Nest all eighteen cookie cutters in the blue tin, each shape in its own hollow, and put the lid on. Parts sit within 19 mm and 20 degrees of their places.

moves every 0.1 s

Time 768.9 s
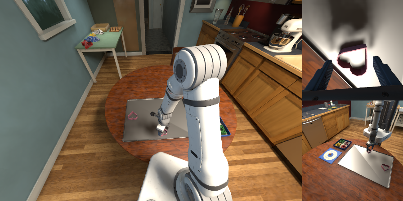C549 R519683333500600500549500587070e528535307

R500505500
R500511501500501500496
R499513501
R500511500
R500507499500500500496
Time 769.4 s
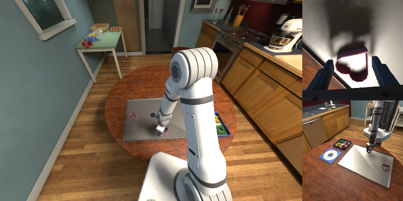C549 R519688333500600500550500587063e526538311

hold
R500500500500500500496
hold
R500500500500500500496
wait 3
R500493500
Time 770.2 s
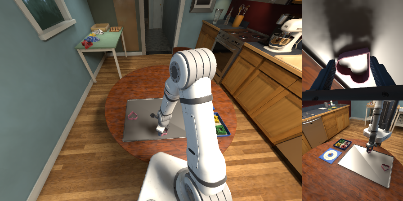C549 R519688333500600500550500587059e526539311

R500486500
R501475500500499500500
R502469499500496500500
R506471500500490500500
R511479500500484500500
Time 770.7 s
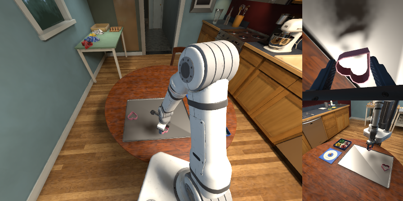C549 R520677333500600500544500590059e530531301

R517490501500480500500
R521497501500479500500
R524500501500479500500
R525500501499480500500
R525500501499480499500
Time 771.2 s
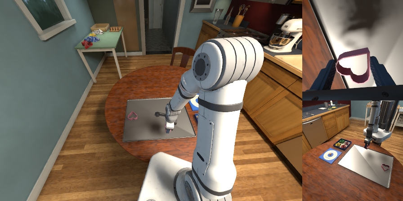C549 R530674334500600500510500599059e537529299

R525500501500479499500
R524500501500479500500
R525500501500479500500
R525500501500479500500
R525500501500479500500
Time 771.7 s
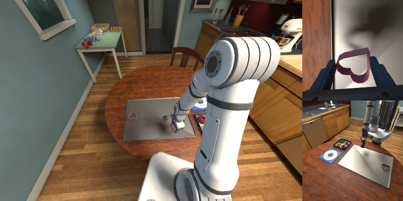C549 R543674334500600500474500597059e544528300

R525499501500480500500
R525499501500480499500
R524500501500479499500
R524500501500479500500
R525500501500479500500
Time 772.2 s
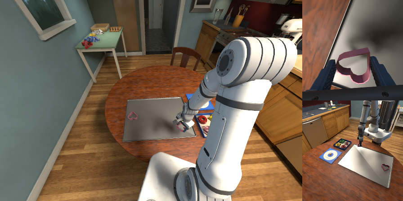C549 R555674335500600500442500581059e552529300

R525500501500479500500
R525500501500479499500
R525500502500480499500
R525499501500480500500
R525499501499479500500
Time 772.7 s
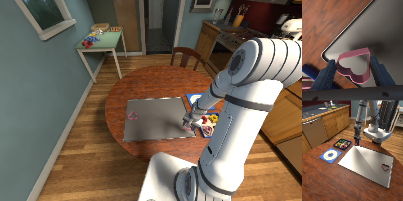C549 R568674336500600500417500555059e559529300

R525500501499479500500
R525500501500479500500
R525500501500479500500
R524499500500479499500
R524500501500480499500
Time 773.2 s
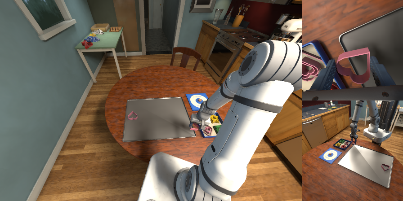C549 R580674337500600500402500521059e566531300

R525500501500480500500
R525500501500479500500
R525499502500479500500
R524500501500479500500
R525500501500480500500
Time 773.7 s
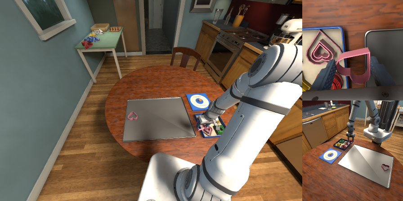C549 R593674337500600500401500485059e573532299

R525501501500480499500
R525502501500479499500
R525505501500479500500
R525507501500479500500
R522508501500480500500
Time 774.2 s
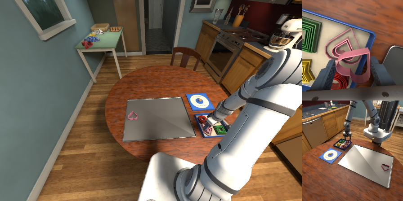C549 R606676338500600500413500451059e580535300

R519507501500480499500
R514505500500482500500
R509503500500486500500
R504502500500492500500
hold
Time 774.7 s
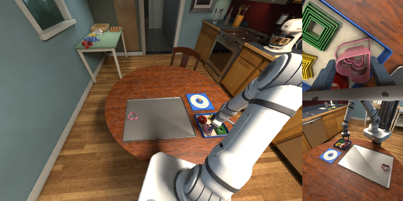C549 R612679338500600500429500429059e585538301

hold
hold
R498503499
R498508499500499500500
R498512500
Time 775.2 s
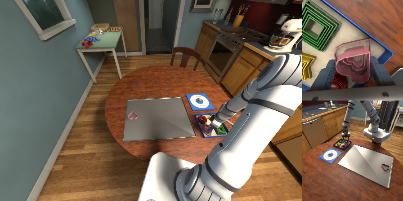C549 R612681338500600500430500429059e585539302

R499514500
R500515500
R500514500
R500512500
R500509500500500500510
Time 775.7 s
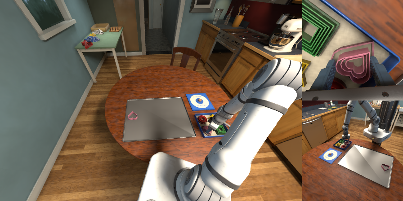C549 R611688338500600500430500429059e588543306

R500505500500500500508
hold
hold
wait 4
R500494500
R500487500
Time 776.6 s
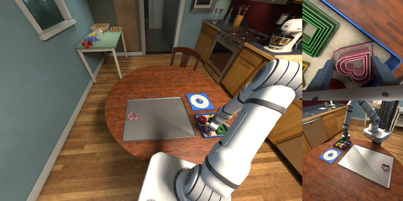C549 R611688338500600500430500429067e588544307

R498478500
R493474500500500500516
R483479503
R472488505
R460495509
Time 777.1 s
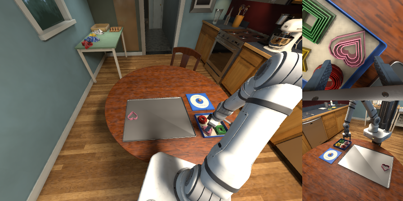C549 R605678340500600500430500429079e581537302

R450498510
R445499511500499500500
R444500511
R444500512
R443500511
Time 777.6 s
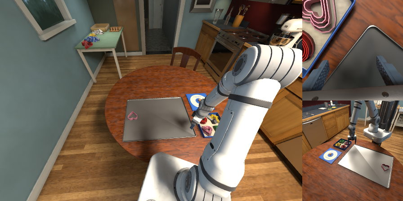C549 R579678345501600500431500428083e565534306

R443500511
R444500511500499501500
R444500512
R444500512
R443500512
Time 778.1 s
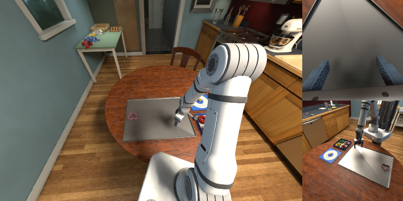C549 R550678350501600499431500427083e548535309

R444500512
R444500512
R444500512500499500500
R443500512
R443499512
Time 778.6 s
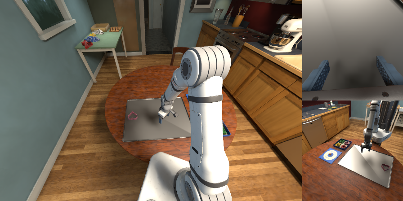C549 R522678355501600499432501427083e532537311

R444499511
R444500511
R444500512
R444501512500499501500
R444502512
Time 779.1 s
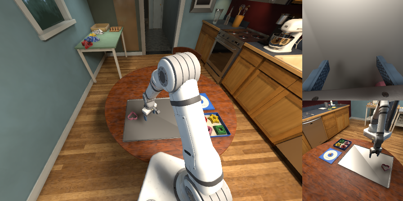C549 R493678361501600499432500427083e516543312

R444504511
R444506511
R445508511
R450508511
R457508509501499501500
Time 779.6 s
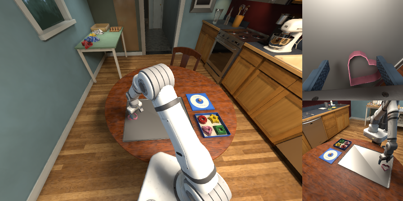C549 R465681366501600499433500426083e501553315

R469506507
R480503504
R491501502500500500500
hold
hold
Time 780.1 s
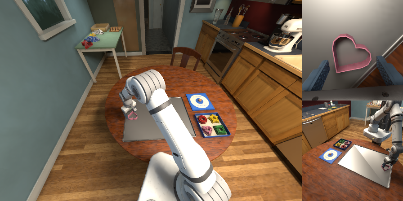C549 R456683368501600500433500426083e496558315

hold
hold
R500506501
R500511501500500501496
R500514501
R500511500
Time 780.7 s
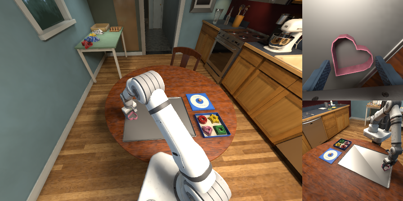C549 R456687368500600500433500426079e496560317

R500507500500500500496
R500503500
R500500500501500500496
hold
R500500499500500500496
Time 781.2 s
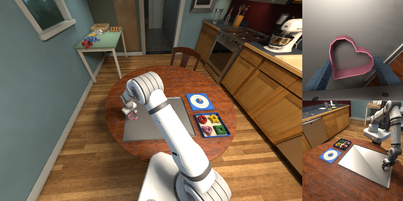C549 R456688368500600500433500426072e495561317

hold
hold
hold
R500494500
R500486500
R501475500500501500500
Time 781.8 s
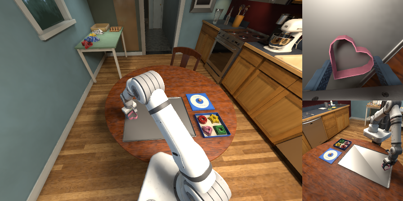C549 R456685368500600500433500426072e496560317

R503468499500504500500
R509470498500510500500
R516479497500516500500
R525490495500519500500
R532496494500520500500
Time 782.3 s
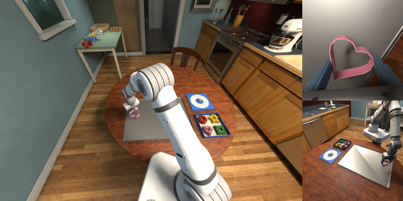C549 R464674367500600500418500443072e502551312

R536499493500521500500
R537500492500521500500
R537501492500521500500
R538500492500521500500
R538500492499521499500
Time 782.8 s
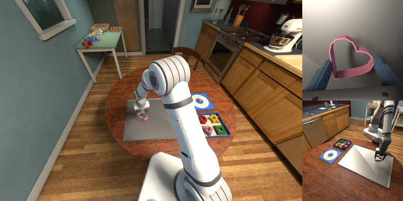C549 R483674363499600500403499477072e511544311

R538499493499520499500
R537500493500520500500
R537500493500521500500
R537500492500521500500
R537500492500521500500
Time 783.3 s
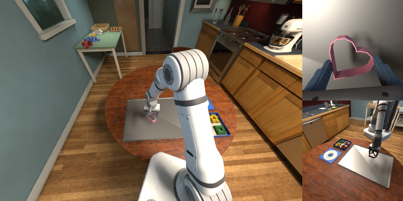C549 R501674360499600500401499513072e521539310

R538500492500520500500
R538500492500520499500
R537500493500521499500
R537500492500521500500
R538499492500521500500
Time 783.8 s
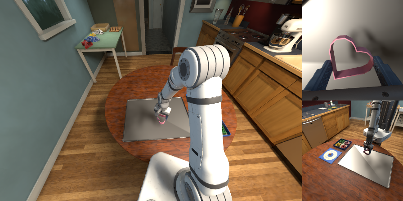C549 R520674356499600500412499547072e531536309

R538499493500520500500
R537500493500520499500
R537500492500521499500
R537500492500521500500
R538500492500520500500
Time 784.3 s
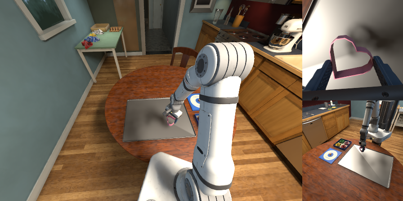C549 R539674353499600500435499576072e542533308

R538500493500520500500
R537500492500521499500
R537500492500521499500
R537500493500521500500
R538499493500520500500
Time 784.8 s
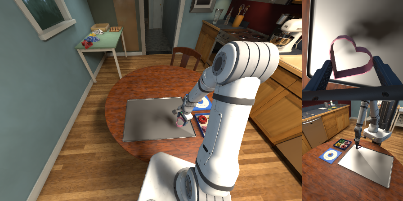C549 R558674349499600500466499594072e552533306

R538499492499520500500
R537500492499520499500
R537500492500521499500
R537500493500521499500
R538499492500521500500
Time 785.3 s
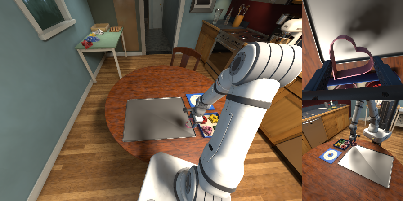C549 R577674346500600500502500600072e563533304

R538500493500521500500
R538500493500521500500
R537501492500520499500
R537503492500520499500
R537505492500521499500
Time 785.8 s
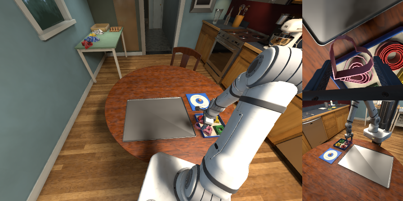C549 R597675342500600500537500593072e574534302

R537507492500521500500
R534507493500521500500
R529507494500520500500
R521505496500517499500
R513503498500514499500
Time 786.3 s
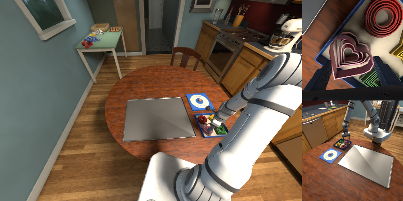C549 R611679339500600500566500575072e584538302

R506501499500508500500
R502500500500503500500
hold
hold
hold
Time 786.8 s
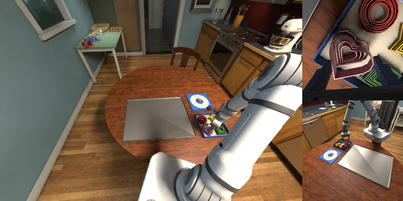C549 R612679339500600500570500572072e585538302

R499503500
R498508500
R498512500
R499514500
R500514500
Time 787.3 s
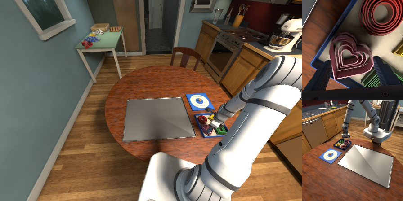C549 R611684339500600500570500572072e586541304

R500514500
R500512499
R500509500500500500510
R499506501500500501508
hold
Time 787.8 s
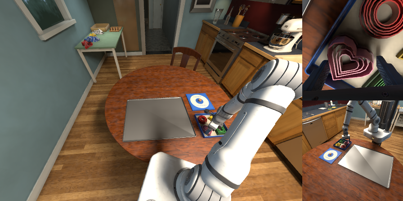C549 R611688339500600500570500571080e588544307

hold
hold
hold
R500499500502500500500
R500498500504500501500
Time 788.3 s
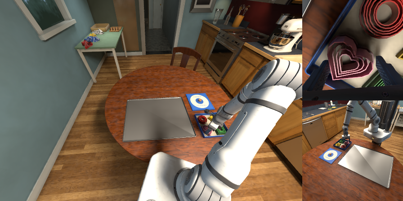C549 R611688339499600502570499572080e588544307

R499497500508501503500
R500497500511502504496
R500497499510502503500
R501497500507501502496
hold
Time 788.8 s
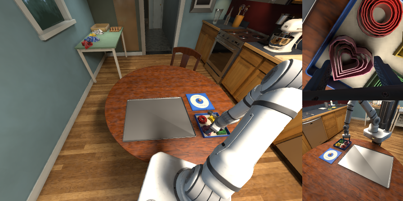C549 R612687339495599515572493569073e591542302

R500499500501500500496
hold
R500500500500500500496
hold
hold
hold
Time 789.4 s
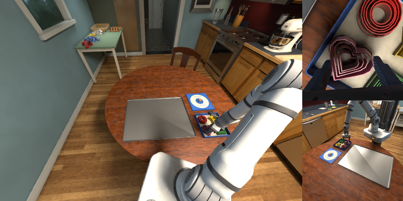C549 R611687339495599516572493569072e591542302

R500499500498500499500
R500498500496500499500
R499496500492499497500
R499494500490498496500
R500495499491499496500
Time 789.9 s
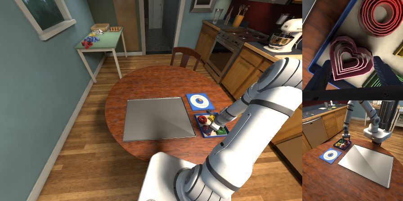C549 R611685339498600507571497571072e588542304

R501496499493500498500
R501498499496500499500
hold
hold
hold
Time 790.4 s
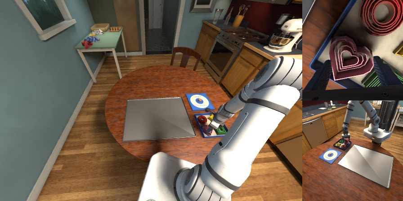C549 R611684339500600500570500571072e587542305

R500503500
R500506500
R500508500
R500507500
R500506500
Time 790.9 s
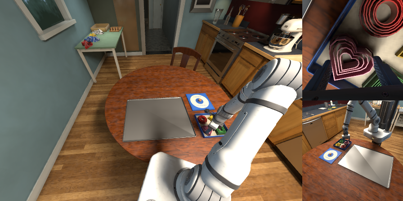C549 R611687339500600500570500571072e588543306

R500505500500500500510
R500503500500500500508
hold
R500500500
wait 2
R500494500
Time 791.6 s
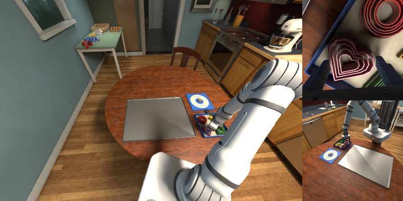C549 R611689339500600500570500571080e588544307

R500488500
R500481501500499500500
R500478504500497500496
R501482515500492500500
R502490526500487500500
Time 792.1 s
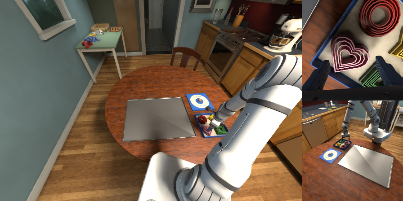C549 R612680342500600501567499575080e585540304

R504497540500485500500
R505499550500484500496
R505499555500484500500
R505500557500484500496
R506500558500485500500
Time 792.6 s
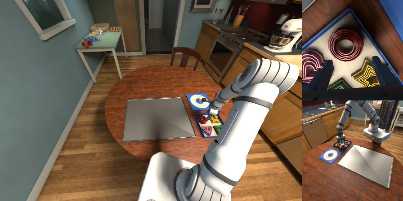C549 R613679366500600500544500590068e584548314

R506500558500485500496
R505500558500485500500
R505501558501485500496
R505502558501484500500
R506504557501484500496
